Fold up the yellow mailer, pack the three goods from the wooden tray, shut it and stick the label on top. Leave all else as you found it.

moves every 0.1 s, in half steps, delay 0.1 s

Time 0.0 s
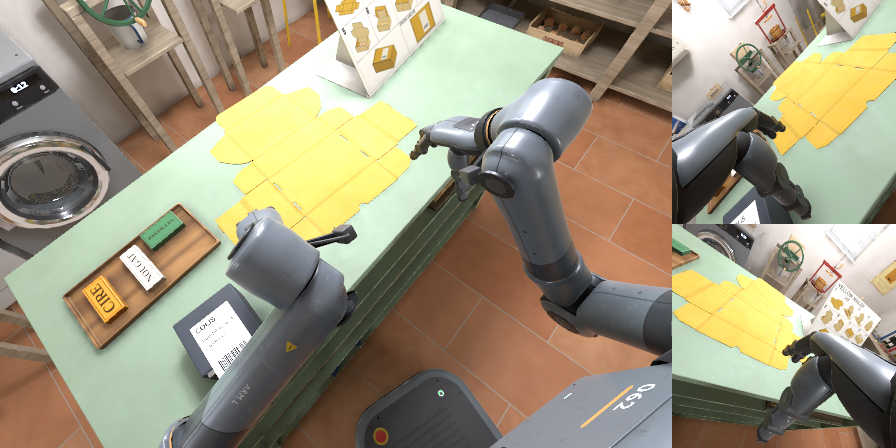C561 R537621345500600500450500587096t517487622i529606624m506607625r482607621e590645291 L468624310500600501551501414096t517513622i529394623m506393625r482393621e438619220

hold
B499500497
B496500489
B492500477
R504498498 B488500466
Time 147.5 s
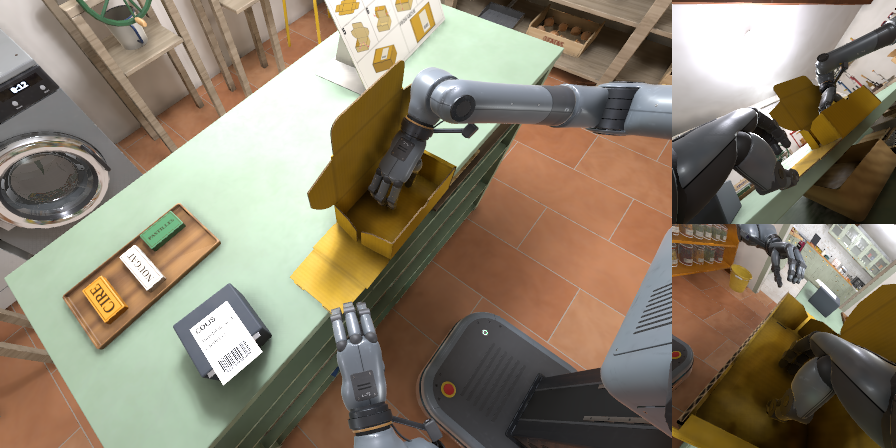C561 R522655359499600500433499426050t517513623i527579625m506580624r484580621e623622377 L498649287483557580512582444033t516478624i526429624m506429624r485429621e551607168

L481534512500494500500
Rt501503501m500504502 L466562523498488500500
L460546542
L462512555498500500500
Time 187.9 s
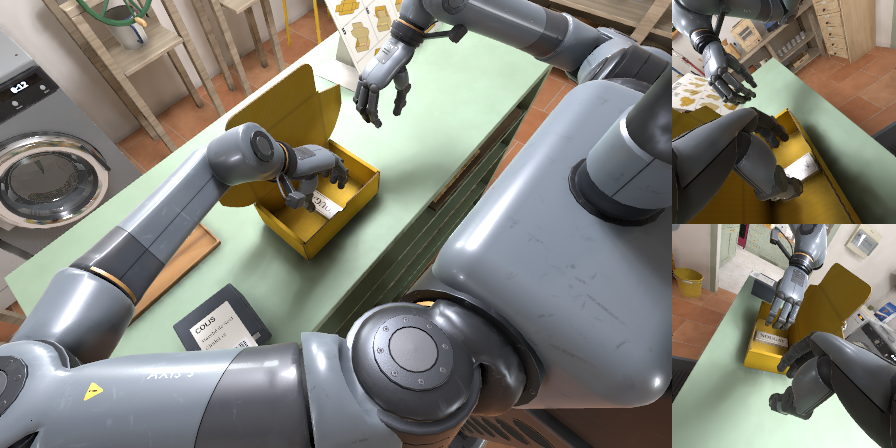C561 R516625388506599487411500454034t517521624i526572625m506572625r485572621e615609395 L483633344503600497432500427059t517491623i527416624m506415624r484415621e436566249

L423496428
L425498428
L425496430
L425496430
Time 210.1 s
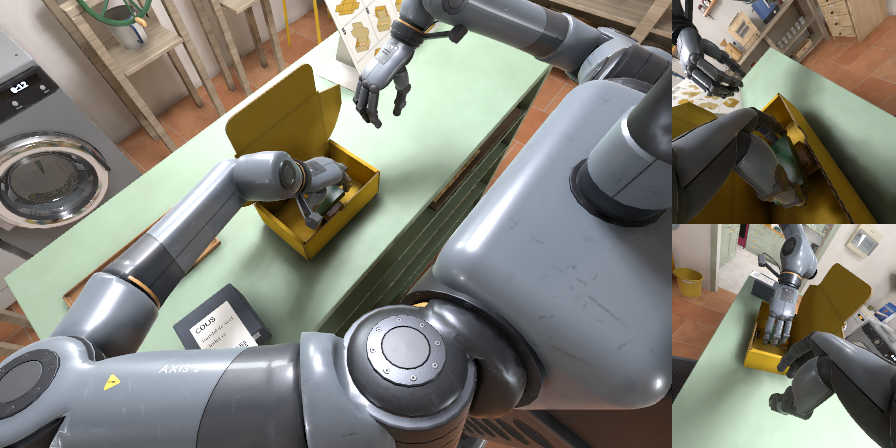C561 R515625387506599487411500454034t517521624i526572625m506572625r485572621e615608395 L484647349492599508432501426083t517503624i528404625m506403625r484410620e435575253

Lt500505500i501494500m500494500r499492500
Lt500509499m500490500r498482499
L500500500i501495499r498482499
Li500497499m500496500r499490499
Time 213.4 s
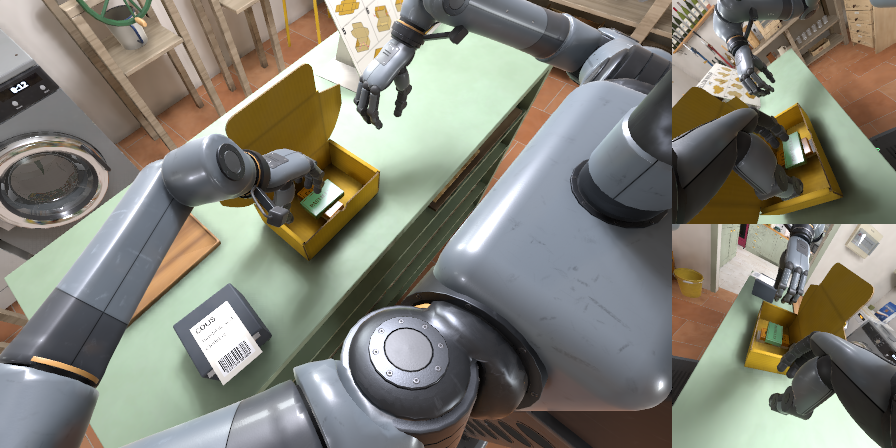C561 R517625386507599487411500454034t517521624i526572625m506572625r485572621e617608393 L475623333500600500446500416059t517491624i527416625m506415625r484415621e443562229

B449500501
B443500501
B442500500
B445500500
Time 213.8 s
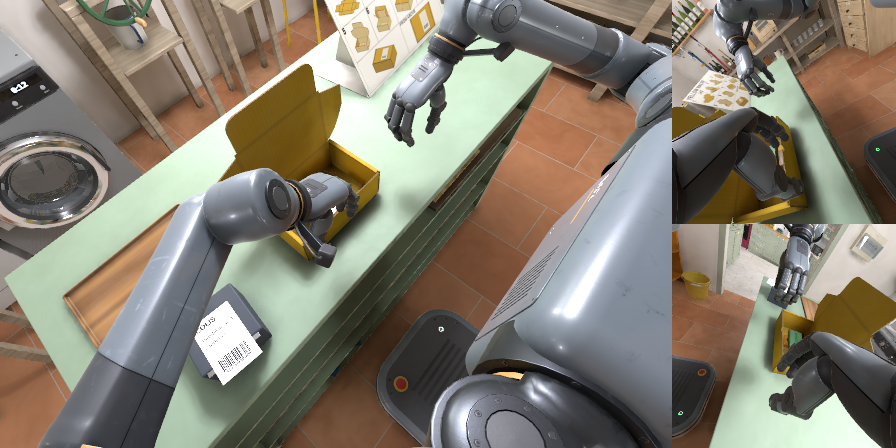C561 R533625371506599487411500454034t517521624i526572625m506572625r485572621e633608379 L492622318500600500446500416060t517491624i527415625m506415625r484415621e459562214

L498502502 B452500500
B462500500
B475500500
hold
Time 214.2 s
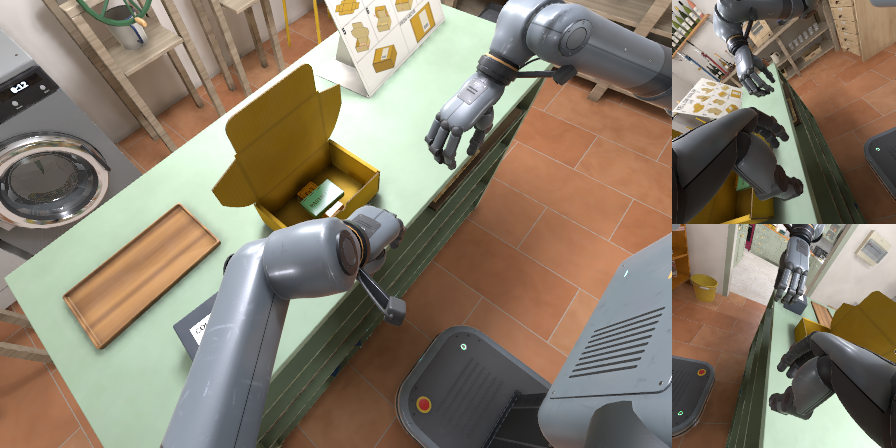C561 R549624357506599488411500454034t517521624i526572625m506572625r485572621e649608365 L508622303500600501446500416060t517491624i527415625m506415625r484415621e474562200

hold
hold
hold
hold
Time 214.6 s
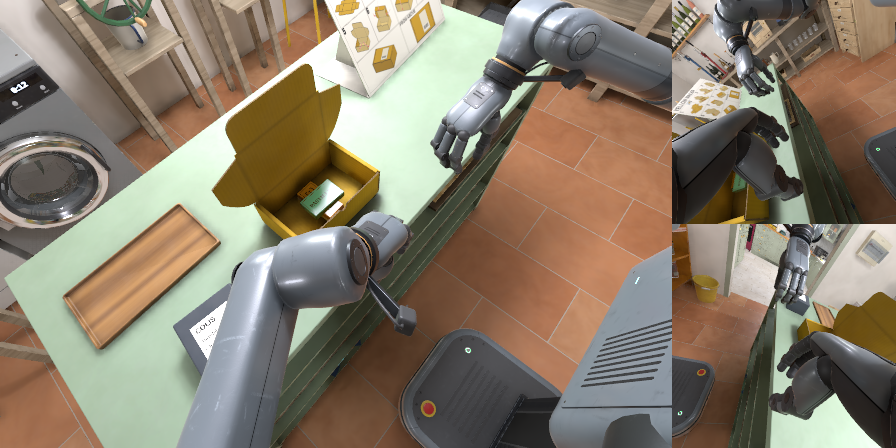C561 R550625356506599487411500454034t517521624i526572625m506572625r485572621e650608363 L509623302500600500446500416060t517491624i527415625m506415625r484415621e476562198

hold
hold
hold
R484498519492514501500 L471500505501486492500t500497500i500503500m500503500r500503500
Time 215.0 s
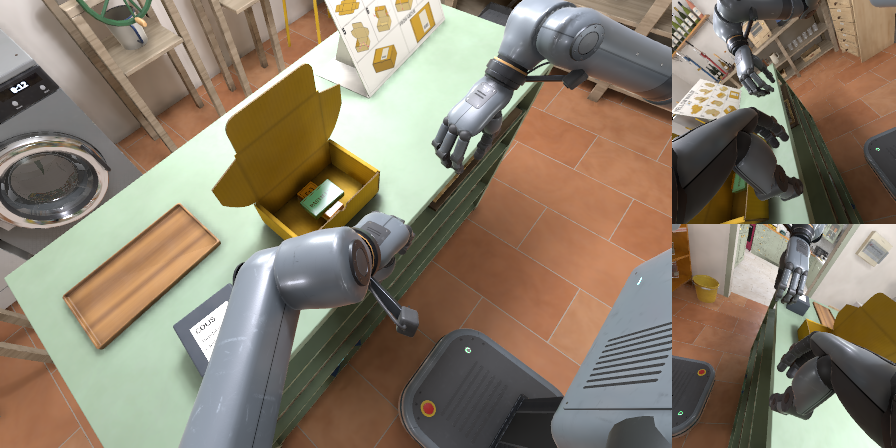C561 R551624355506599487411500454034t517521624i526572625m506572625r485572621e650608363 L510622302500600500446500416060t517491624i527415625m506415625r484415621e476562199

R473492533486528503500 L447498509504472484500t500491500i499508500m500509500r501508500
R468490539484532502500 L437500510504468480500t500488500i499512500m500512500r501512500
R466492539484532502500 L437502510504468480500t500497500i500501500m500501500r501506500
R468492539486532503500 L439502510504468482500t501490498i500505499m500502499r500506500
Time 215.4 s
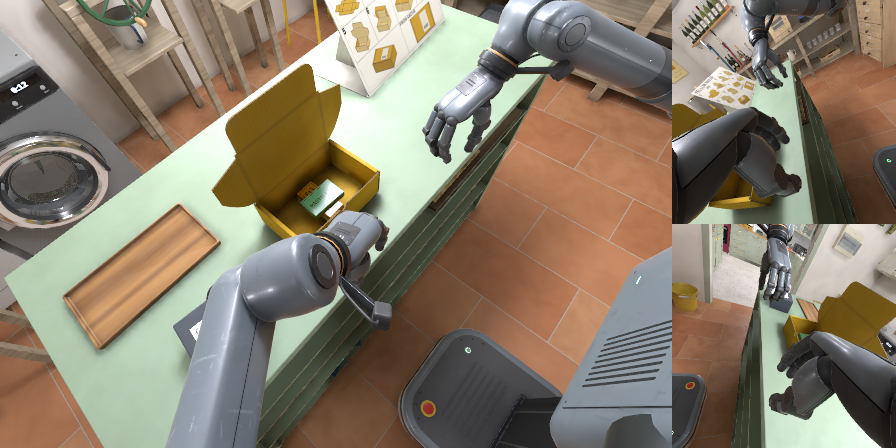C561 R546623361502597478405495470034t517521624i526572625m506572625r485572621e648610364 L501622304510599503461506408045t517484624i526423625m506423625r485422621e477563195

R470492539485534505500 L441500510504466482500t500498500i500503500m500504500
R470492537483534504500 L445498509504466482500t500497500m500505500
R470492535483532504500 L445500507506468482500t500499500i500501500m500501500
R470494535485532505500 L445500509506468482500t500489498i500506499m500502499
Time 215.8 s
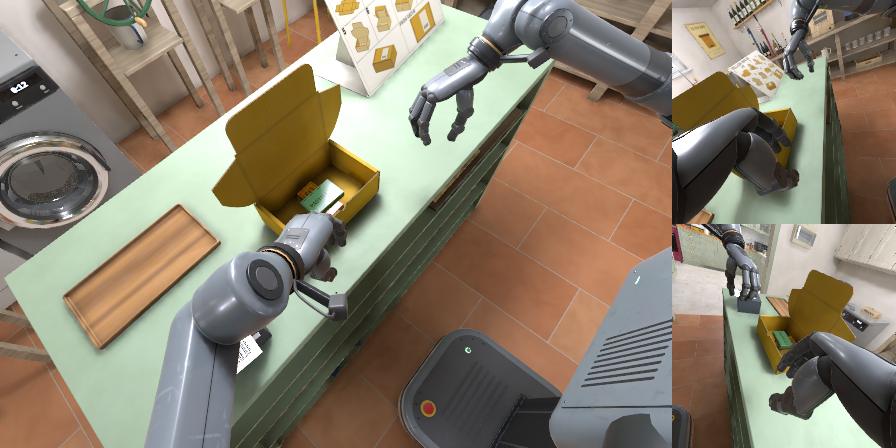C561 R538621369492594466401490495034t517521624i526572625m506572625r485572621e646611364 L488622306523597509487512402036t517479623i526427625m506427625r485428621e479564193

R470494535486532503500 L445500509504468480500t500499500i500502500m500501500
R473494533484532502500 L445502507504468480500t500495499i500504499m500503499
R473494533483532504500 L447502507504466482500t500506501i500497500m500500501
R470492535485534505500 L447500509504466482500
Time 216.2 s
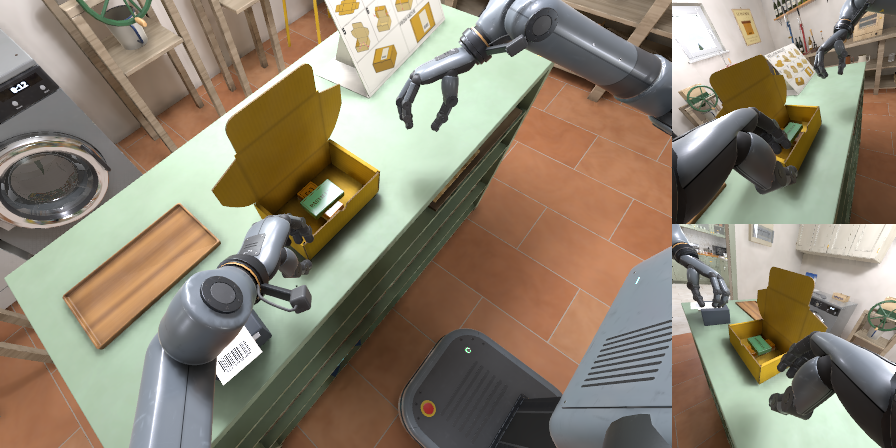C561 R532620377481589458403489521034t517521624i526572625m506572625r485572621e643613364 L476622309533592519513516402028t517474623i526430624m506428624r485428621e479566191

R470492535486534503500 L447500509504468482500i500497501
R473494533484532502500 L447502507504468482500
R473494533483532504500 L447502507504468482500
R470492535485532505500 L447500507504468482500
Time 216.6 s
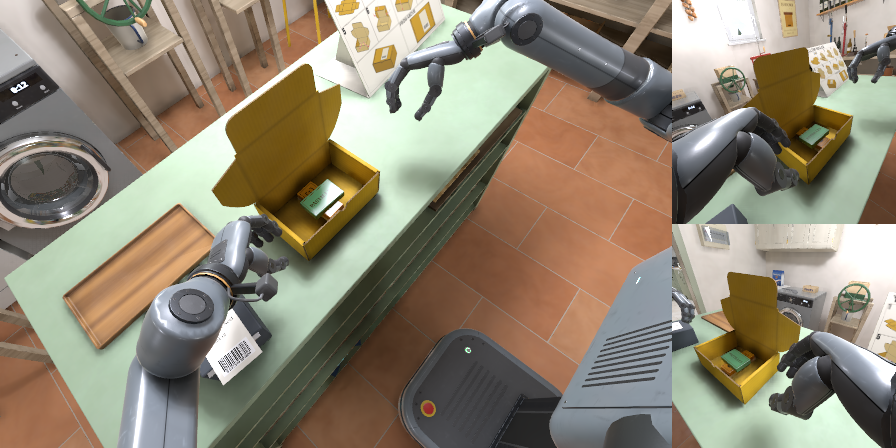C561 R525618385468582453411491545034t517521624i526572625m506572625r485572621e640614365 L465622311540586531539514409034t517478623i526428625m506428625r485428621e479567191

R470492535486534503500 L447500509506468482500
R468492535483534504500 L445500509506466482500
R464492537483532506500 L445502509504466480500e495494512
R456496534483530508500 L445500509504468480500e494484516
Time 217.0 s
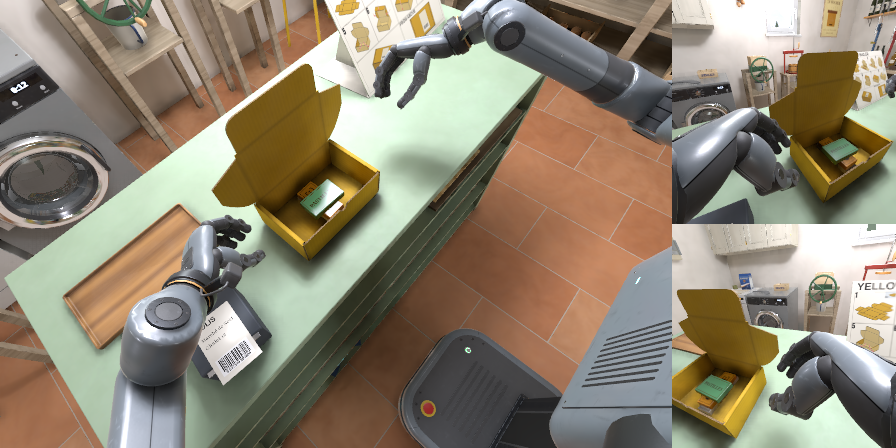C561 R518616393453575453426496567034t517521624i526572625m506572625r485572621e636615365 L453622313542579544562510422035t517479623i526428625m506428625r485428621e478568192

R450498535485528513500 L444500513506468482500e492488521
R439500532484526519500 L443502522508468483500e490498523
R435502528484522520500 L446502535512470483500e484510535
R458504514491512513500 L453504552520474484500e484526537
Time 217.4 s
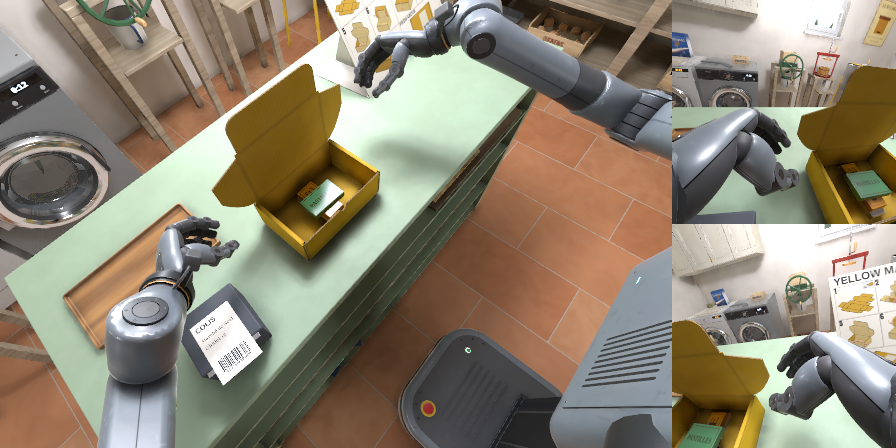C561 R506614400437563455442500581034t517521624i526572625m506572625r485572621e627619365 L440622317542571557580502440035t517479623i526428625m506428625r485428621e476566197

R485500505 L462504560523478486500e484540541
L482504540515486491500e490536523
L497498514
hold
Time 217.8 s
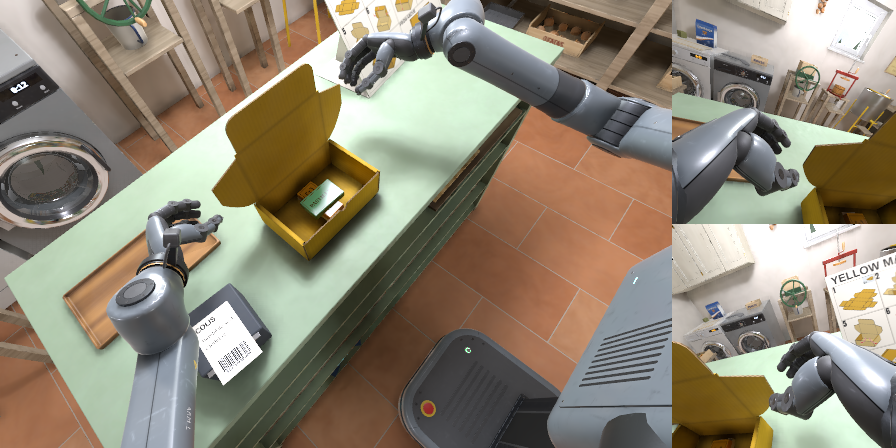C561 R500614403431558456446500584034t517521624i526572625m506572625r485572621e622621364 L432622329539558572588499453035t517479623i526428625m506428625r485428621e473573205

hold
hold
hold
R502500500 L502500502
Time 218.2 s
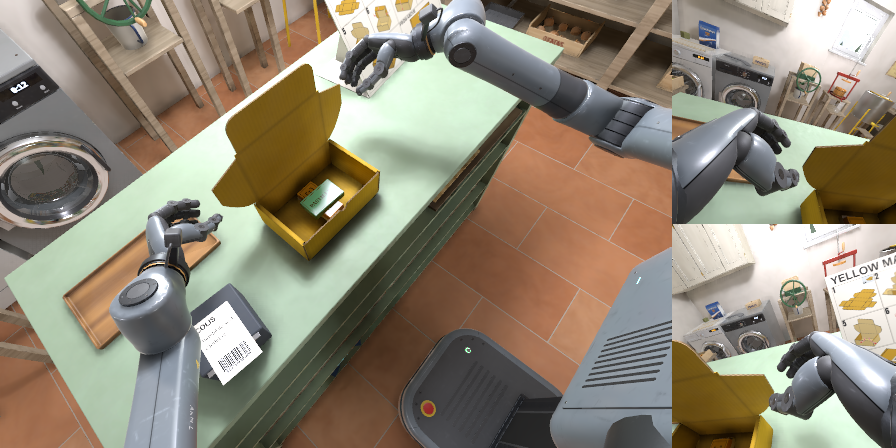C561 R500615402431558456446500584034t517521624i526572625m506572625r485572621e622621364 L432622329538557573589500454035t517479623i526428625m506428625r485428621e473573204

R504498500
hold
R500500500
hold
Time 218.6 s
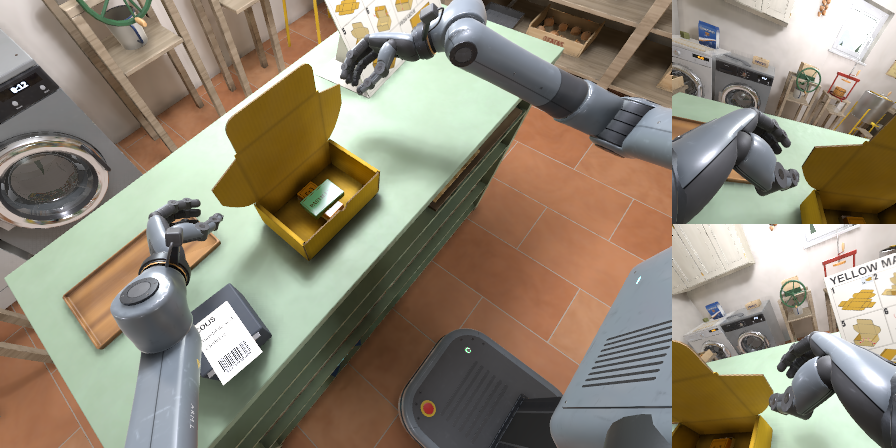C561 R501615403431558456446500584034t517521624i526572625m506572625r485572621e623621364 L432622329538557573589500454035t517479623i526428625m506428625r485428621e473573205

hold
R474498479500502500500t500501500i500498500r500496500 L524496524t500499500i500502500m500501499r500504500
R452498459t501507499i500495499m500498499 L546496547t500494499i500504499m500503499
R454500457t500503500i500497500m500498500r500498500 L544498547t500498500i500502500m500503500r500502500
R467500469t500504500i500497500r500499500 L531500531t500497500i500502500m500501500r500501500
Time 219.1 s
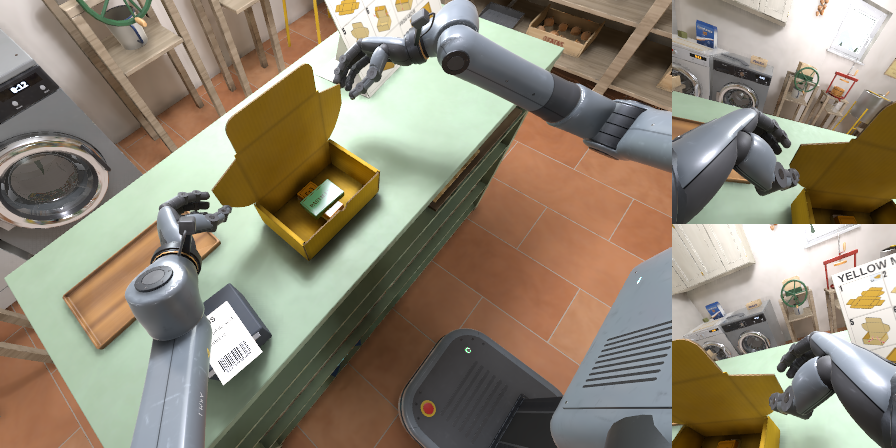C561 R495614398431558457447500585032t517523623i526570625m506572624r485569621e619622363 L437622334538557573589500454032t517477623i526430625m506429624r485431621e472573207

R484500482t501510498i500494499m500497500 L519498516t500491498i500506499m500502499
Rt500500501i500499500m500499500 Lt500501500i500501500m500501500
R500498498t500498500i500502500m500498500 L500498500t500494499i500504499m500503500
Rt499498501i500499500m500498500r500497500 Lt500503502i500500501m500501501r500503500
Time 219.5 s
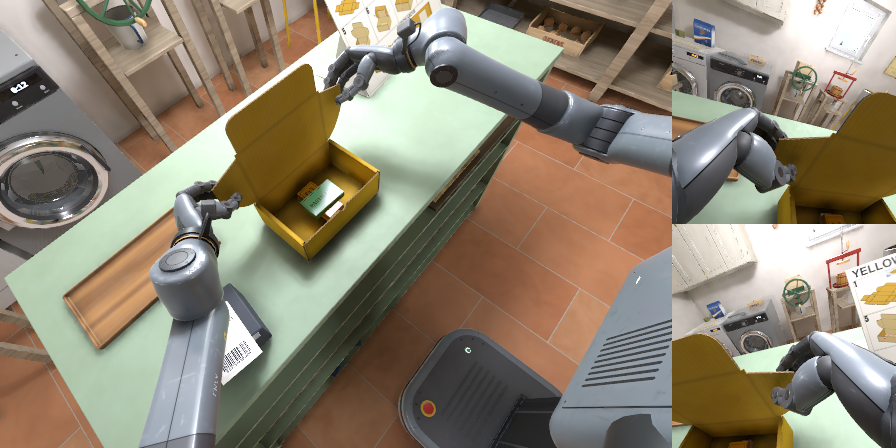C561 R491614394431558457447500585020t517530623i525565624m506569624r486568621e615623362 L442622338538557573589500454022t517471622i525434624m506431624r486432621e472572210

R500500500t500504500i500496500m500495500r500495500 Lt500499501i500503500m500504500r501506500
Rt500504500m500495500r500495500 Lt500499501i500503501m500505500
Rt500504500i500496500m500495500r500495500 Lt500496500i500504500m500505500r501506500
Rt500504500i500496500m500495500r500495500 Lt500495500i500505500m500505500r501506500
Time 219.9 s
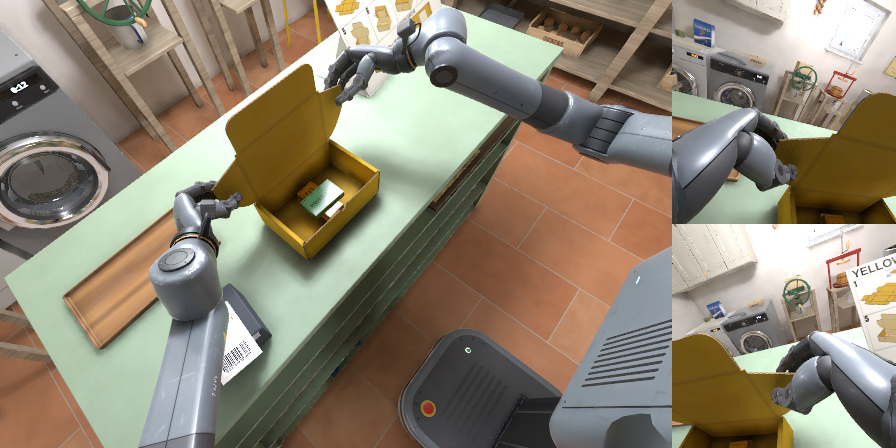C561 R491614394431558457447500585017t517530623i525563624m506565625r486565621e615623362 L441622338538557573589500454020t517471624i525436625m506435624r486437621e472572210

Ri500496500m500495500r500499500 Lt500495500i499506500m500505500r501506500
Rt500504500i500496500m500495500 Lt500496500m500505500r501506500
Rt500504500i500495500m500495500 Lt500496500i499505500m500505500
Rt500504500i500495500m500495500r500501500 Lt500496500i499506500m500505500r500500499
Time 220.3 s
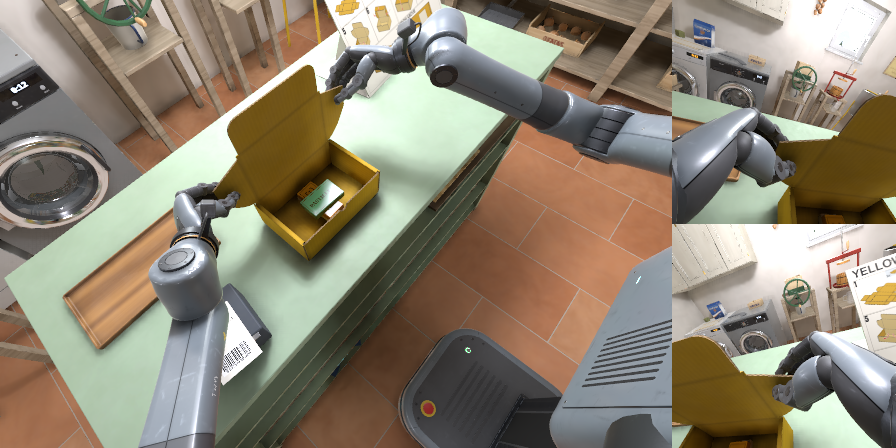C561 R491614394431558457447500585008t517534623i525559625m506559625r486562621e615623362 L441622338538557573589500454008t517466624i524442625m506441625r487443622e472572210

Rt500504500i500495500m500495500 L502500500t499500500m500505500
Rt500501500i500499500m500499500r500499500 Lt500496499i500502499m500501500r500502499
Rt501508497i500497498m500497498r500498499 Lt501489496i500505497m500502498r500502499
Rt502516494i499493497m500495497r500497499 Lt502487496
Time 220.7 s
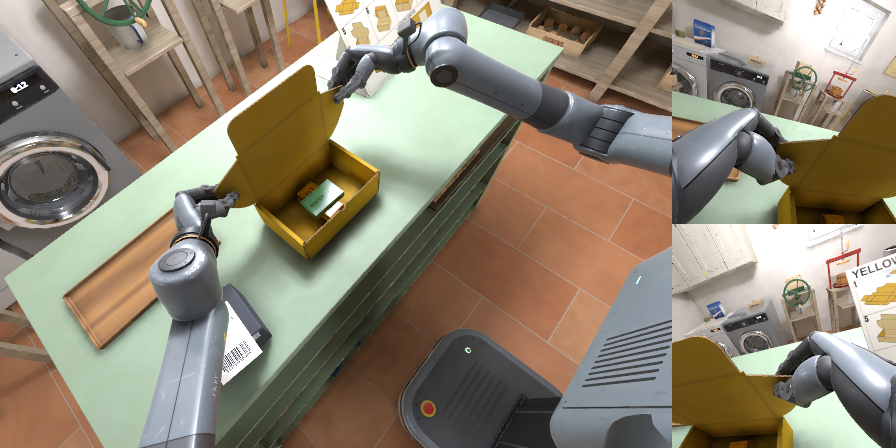C561 R491614394431558457447500585002t517536624i524554625m506556626r486563621e615623362 L441622338538557573589500454002t517465624i524448625m506446625r487444621e472572210

Rt502520492i499491496m500493496r500497499 Lt502487496i500505498m500503498r500502499
Lt502486495i499507497m500504498
Ri499490496m500493497 Lt502485495i499508497m500505498
Lt502483493i499510496m500506497
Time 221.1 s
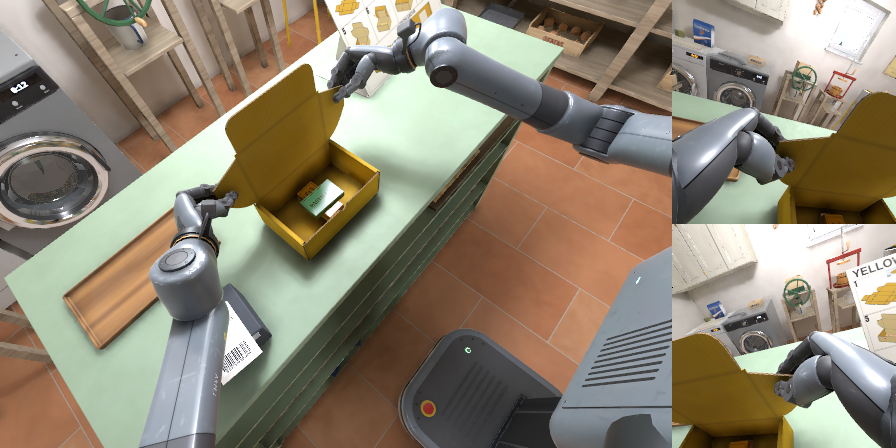C561 R491614394431558456447500585000t517539623i524553624m506556625r486560620e615623362 L442622338538557573589500453000t517462623i524448624m506445624r487444621e472572210

Rm500493497 Lt502482493
Li499511496m500506497
Lr500503499
Lt503482493
Lt502488496i499507497m500504498r500502499
hold
L500498498t502485495i499508496m500505498
Lt502487496i499507497
Lm500504498r500501500
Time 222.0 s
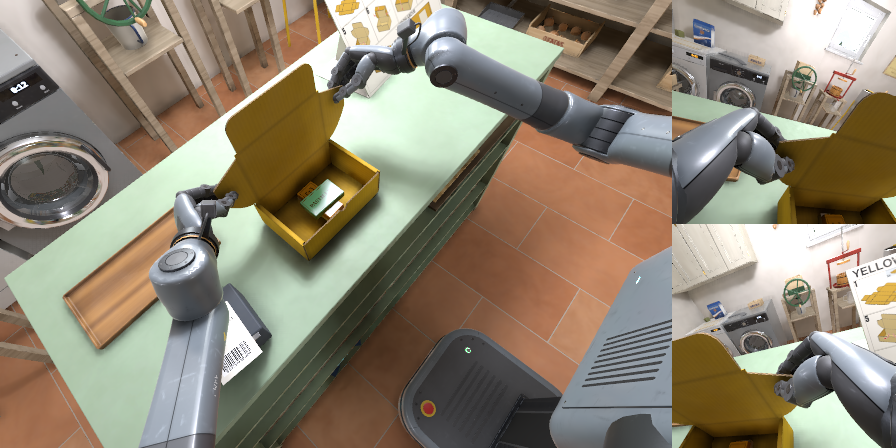C561 R491614394431558456447500585000t517539623i524553624m506555625r486560620e615623362 L442622338538557573589500453000t517462623i524448624m506446624r487444620e472572210

hold
R504500496498508502500 L502500498500492500500
R509500489498524504500 L509500495502478500500
R512500485500534504500 L515500489504468498500e504516476
R510500483500536504500 L517502488504464498500t502485495i499508497m500505498r500503499e504526480
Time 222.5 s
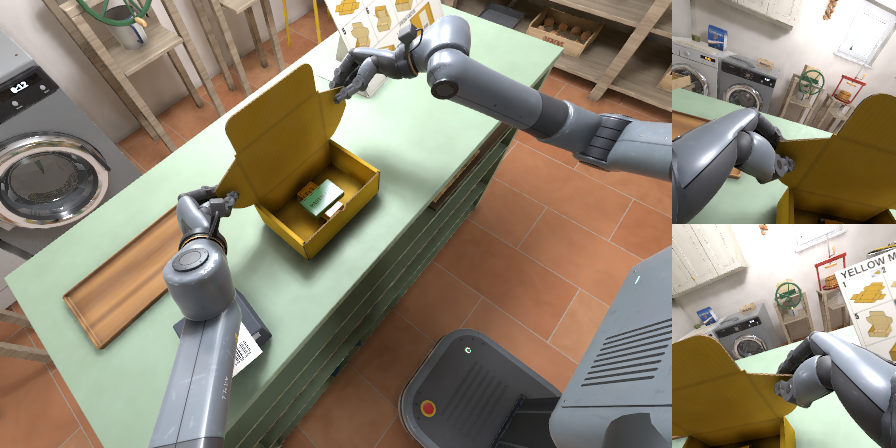C561 R492615393425556464457500590000t517539623i524553624m506555625r486560620e616626360 L442621338530556577593500463000t517462623i524448624m506445624r487444621e472572208

R508498481498534504500 L517502490504464498500t503483493i499509496m500506497e501528490
R506498482497534506500 L517502494504464498500t503481492i499510495m500507497r500504498e500530500
R504500482499536506500 L518504498504464500500e499536508
R504500480500536504500 L520504498504464500500t503482493e498540516
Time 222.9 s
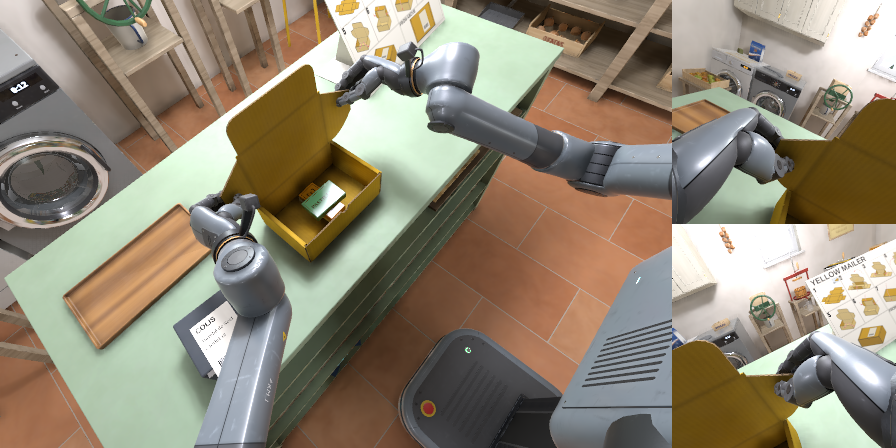C561 R494615391417553485483500598000t516539623i524552624m506556625r486561621e614634351 L445621336508554584600500490000t517462623i524448624m506445625r487443621e473578205

R502498478499536506500t504518493i499491496m500492496 L522504498504464498500i499510496e500550520
R500500478499536506500 L524504502506464499500e501558530
R498500478499536506500 L524504504506466501500e502560536
R496500478501536506500 L525506507506466501500e506564545
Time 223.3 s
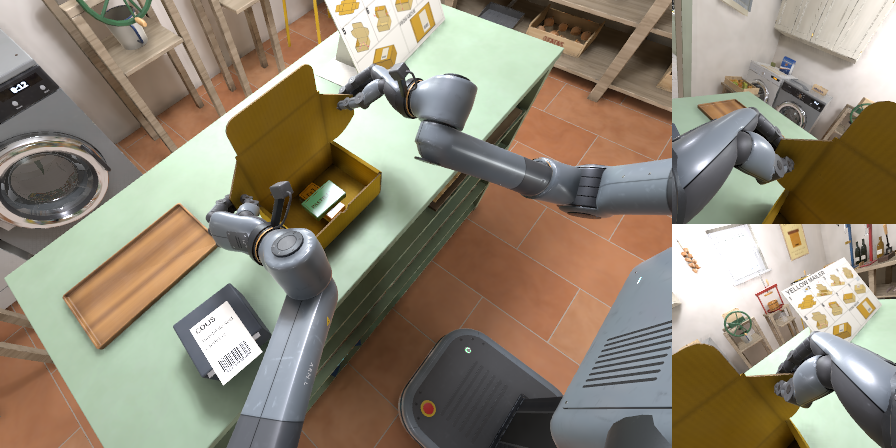C561 R495614387414550509510500599000t516539623i524553624m506556625r486561621e609640342 L448621334485550585598501518000t517461623i524448624m506445625r487443620e473588209

R495500473501530506500 L529506509506468501500e511568549
R491500467501524506500 L533504513506476501500e515566548
R485500464499516506500e476500483 L534504520506484501500i499511495r500502499e518558544
R480500464500506504500e483492504 L536504526e518552538
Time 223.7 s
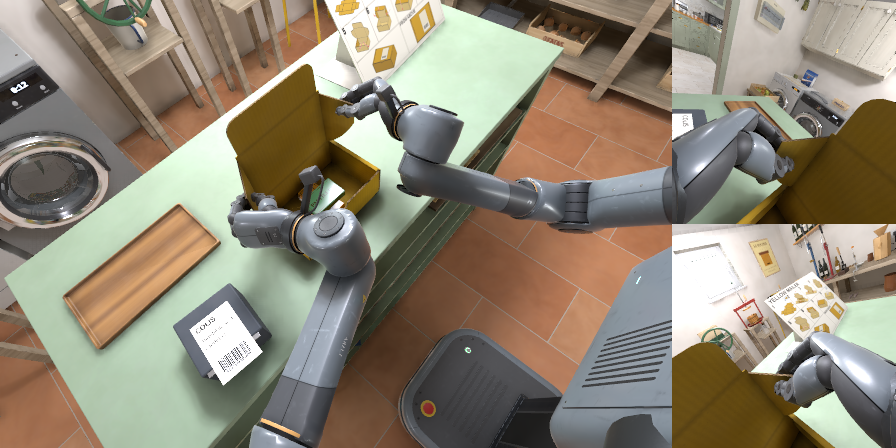C561 R494614382416546528532500595000t517540623i524554624m506555624r486559620e602642335 L453621335466547582592500538000t517461623i524447624m506446624r487446620e475601218

R475500465e487490513 L533504531502500502500e521546534
R471500469t503517493i499488495m500496499r500499500e481492506 L529504535i499513494m500503498r500499501e521544534
R474502475 L523504530i499513495m500503499e517534528
R478500480 L518504524
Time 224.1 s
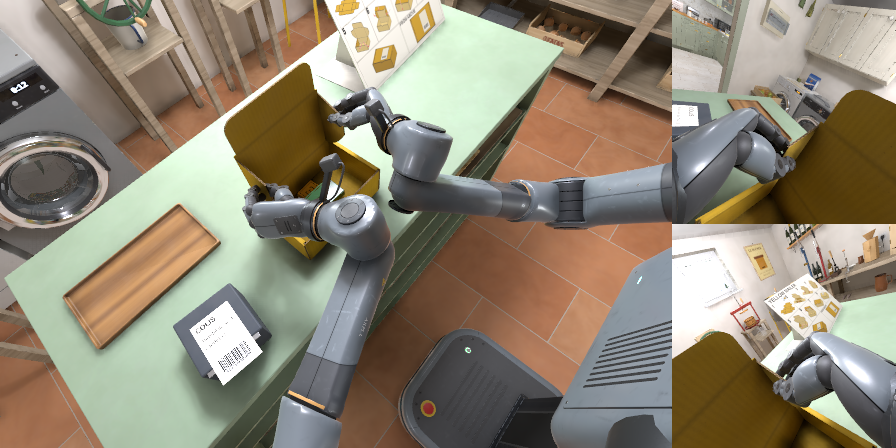C561 R491614377417545531535500594001t519540623i524558625m506556624r486559620e598640336 L458621339462546580591501542000t519461623i524443625m506445624r487445620e479611225

R483502486t500515494m500492497r500499500 Lt500484494m500506498
hold
hold
R500514478505492509500 L520520504511508507500e516526485
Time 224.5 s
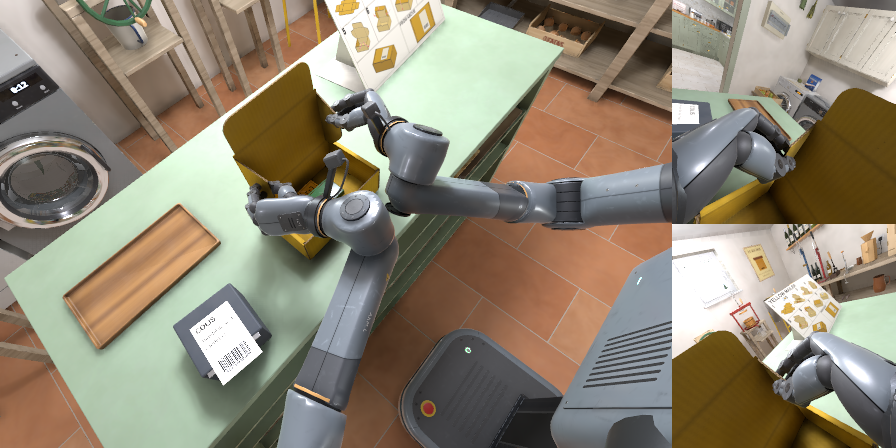C561 R490614376417545532536500593002t519540623i525560626m506557625r486558620e597640336 L459621340462546580590501543002t519461623i525441626m506444625r487445620e480613227

R514526465512492517500 L533536491520508518500t499485494m500508496r500501500e531550469
R518532460514492520500 L538546486522508520500e538554466
R514534463514492518500 L533552489520508518500t500482492m500507496e541552468
R509538471513492513500t500514495m500490495r500499500 L527556493517510516500e555560469
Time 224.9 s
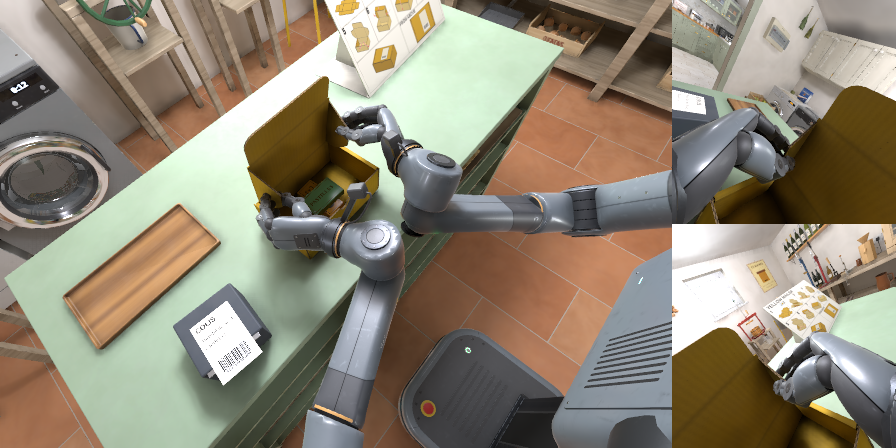C561 R496618371412532536536495593002t518540622i525560626m506558626r486558620e606643334 L463625336457528586590508543002t519460623i525440626m506444625r487446620e485621222

R508540477511492513500 L522554496511510513500e571572471
R508540479511492511500 L514540501505508507500e554550481
R506538480509492509500
R497526486 L505514511
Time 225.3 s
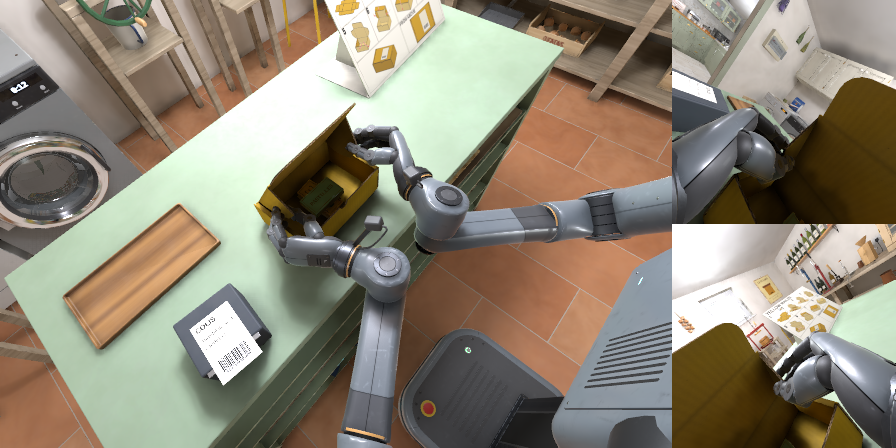C561 R500625368410519538537489592002t517539623i525560626m506556625r487557620e616645332 L466632333455517588589512543001t519459622i525440626m506443625r487446620e497633216

R491516491500494500500
hold
hold
R492512497498492496500 L501516506496504498500e508506497
